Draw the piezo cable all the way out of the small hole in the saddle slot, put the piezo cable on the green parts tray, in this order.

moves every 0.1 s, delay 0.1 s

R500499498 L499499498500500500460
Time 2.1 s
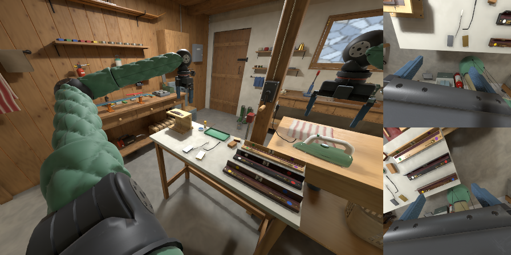C528 R624551354500600500563500422110e659514233 L491557438500600500563500422110e383532378

L498499498500500500460e503491500
L498499498501500500460e502487498
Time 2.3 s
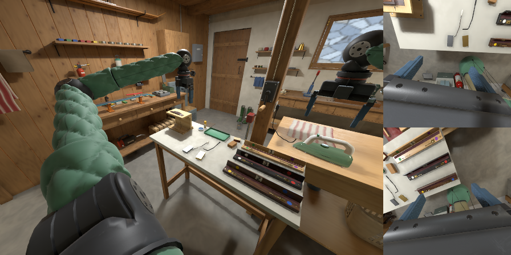C528 R624551354500600500563500422110e659514233 L491558438500600500563500422109e383531378

R499498498 L497501499502499498500e500490497
L496505501502499497460e498495497
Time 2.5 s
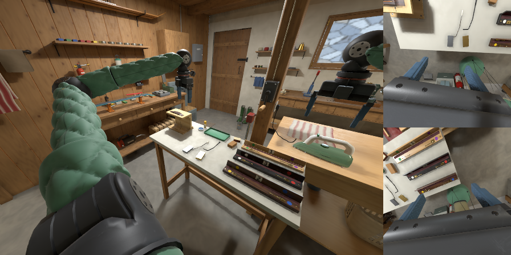C528 R624551354500600500563500422110e659514233 L491558438501600501563500423070e382529377

L493510505504498495467e494497494
L491515509506497494500e490499491
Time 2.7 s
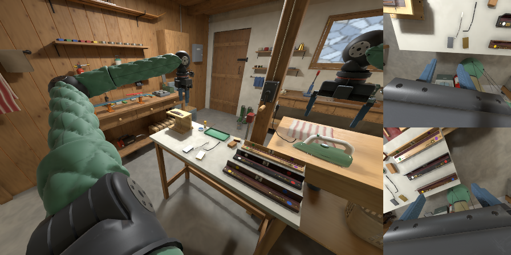C528 R624551354500600500563500422110e659514233 L490561440504600503565500424037e379528374

L490520511507496492500e487499488
L489525513509495490500
